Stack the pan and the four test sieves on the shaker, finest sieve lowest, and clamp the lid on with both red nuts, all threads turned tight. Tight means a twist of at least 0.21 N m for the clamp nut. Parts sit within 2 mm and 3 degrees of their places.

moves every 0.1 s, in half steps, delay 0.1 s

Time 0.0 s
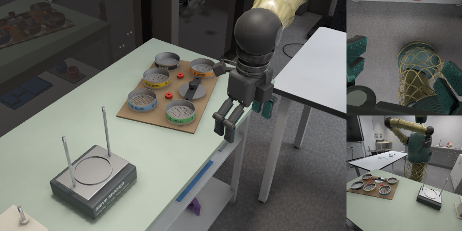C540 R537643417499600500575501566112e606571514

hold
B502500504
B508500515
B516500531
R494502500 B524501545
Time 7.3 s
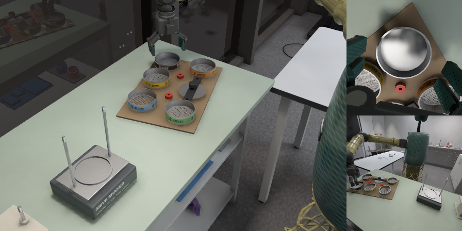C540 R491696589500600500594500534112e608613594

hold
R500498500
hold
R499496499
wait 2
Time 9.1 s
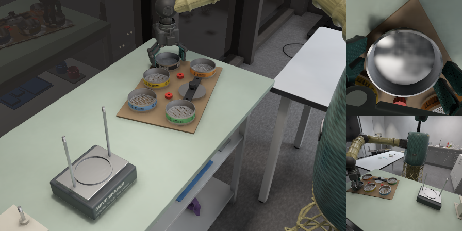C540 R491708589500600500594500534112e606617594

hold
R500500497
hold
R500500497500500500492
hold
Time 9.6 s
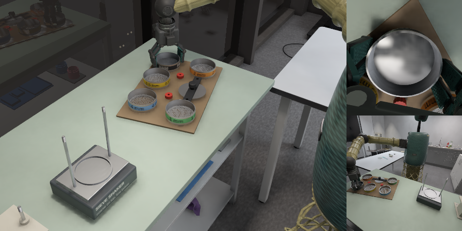C540 R491708589500600500594500534101e606617594

hold
R501480499
R500456497
R496424490e508480500
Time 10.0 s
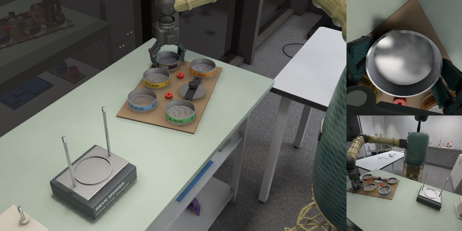C540 R491705589500600500594500534101e606617594

R493406479
R486406457
R480420433
R474440413
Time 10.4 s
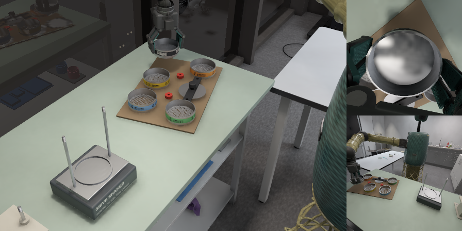C540 R489687582500600500594500534101e607611594

R470454403
R469464399
R469464399e454482481
R470466398
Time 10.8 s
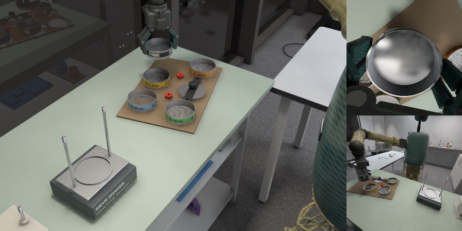C540 R483677562500600500594500534101e599604590

R470466398
R470464401
R470466401
R470466398
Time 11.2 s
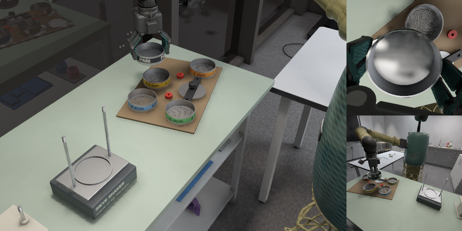C540 R476670540500600500594500534101e588599585

R469466399e440480464
R470464401
R470466401500500500500
R469466399
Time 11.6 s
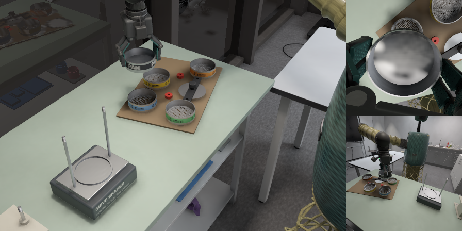C540 R469663518500600500594500534101e575594577

R470466398
R470466401
R470466401
R470466401
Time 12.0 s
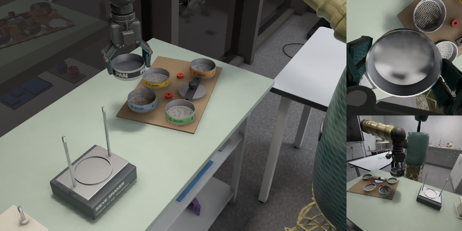C540 R463656496501600500594499534101e562588565

R469464399e444484440
R469466399
R470468401
R469468399
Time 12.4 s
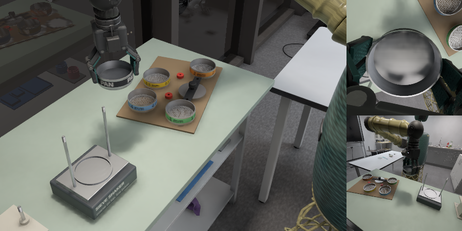C540 R456649474501600500594499534101e549583552

R470472398
R470478398
R469482396
R469488396
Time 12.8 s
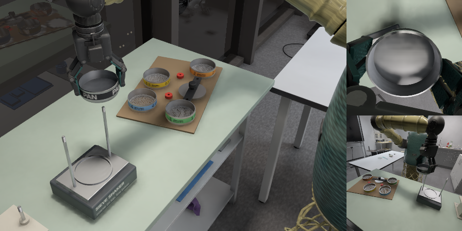C540 R449643452501600500594499534101e538580535

R470496401
R477508422
R485514447
R493508476
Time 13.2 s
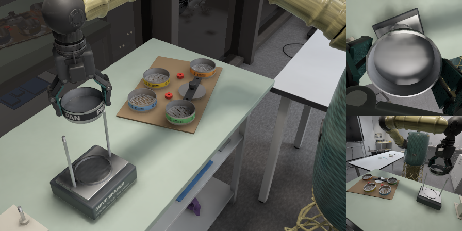C540 R443643433501600500594499534101e529580518

hold
hold
hold
hold
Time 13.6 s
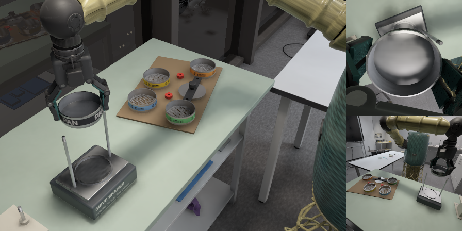C540 R443644431500600500594500534101e527580516

R500500500
hold
R501502499
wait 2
R500498500
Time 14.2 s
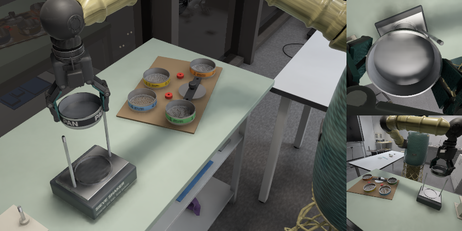C540 R443644431500600500594500534101e527581516

hold
R500508500
R501528501
R501554501
R500578500
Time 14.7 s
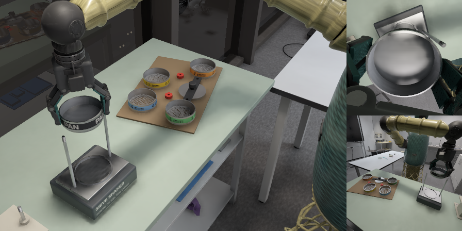C540 R443649431500600500594500534101e527582516

R500594500
R500598500
R503598500
R501596499
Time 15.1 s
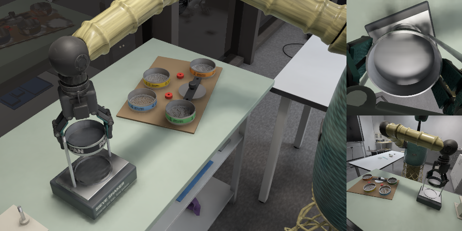C540 R443669431501600500594499534101e524591517

R501584499
R501562499
R501534499
R503514500
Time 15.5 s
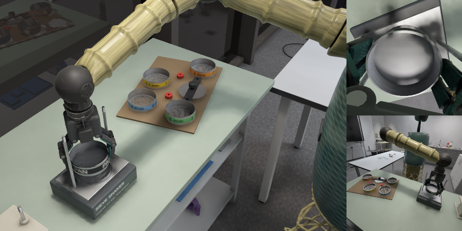C540 R443686431501600500594500534101e521600517

hold
hold
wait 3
R499496499
hold
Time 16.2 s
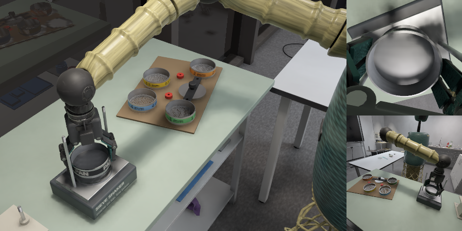C540 R443687431500600500594500534101e521601517

hold
hold
R503512500
R504524501
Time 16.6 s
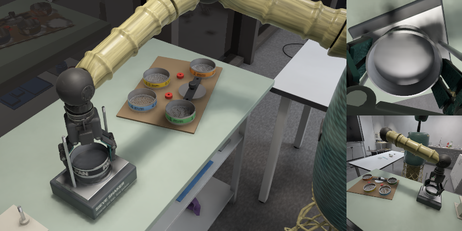C540 R443687431500600500594500534101e521601517

R501528501
R500520500
R501510499
hold
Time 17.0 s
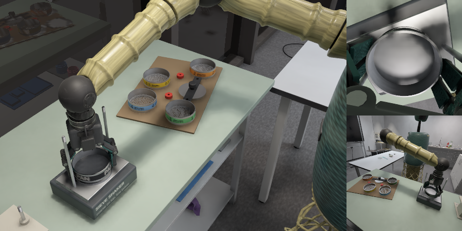C540 R443692431500600500594500534101e521603517

R500500500
R500500500
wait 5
R500502500501500501511
hold
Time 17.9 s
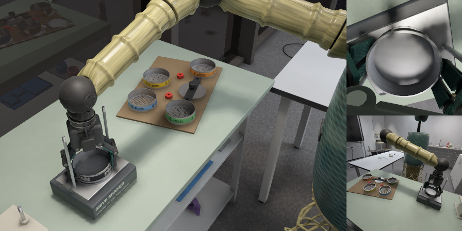C540 R443692431500600500594500534101e521603517

hold
hold
R501488499
R501468499
